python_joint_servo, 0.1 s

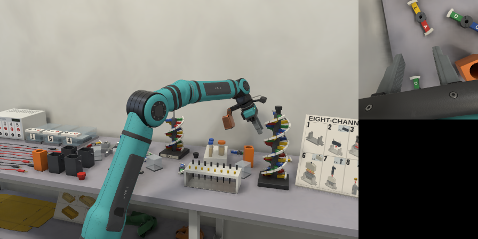R joints 9 23 72 -24 68 -111, 930 -221 156, 25 -42 -87, -94 -32 -11, 43. Base. Camera -493 -777 590, 78 57 -25, 58 -81 -1
arm.servo_j([0.156, 0.394, 1.250, -0.418, 1.186, -1.930])
arm.gripper.move(0.043)
base.move(0.000, 0.000, 0.000)

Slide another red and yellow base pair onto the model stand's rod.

arm.servo_j([0.207, 0.479, 1.207, -0.438, 1.179, -1.953])
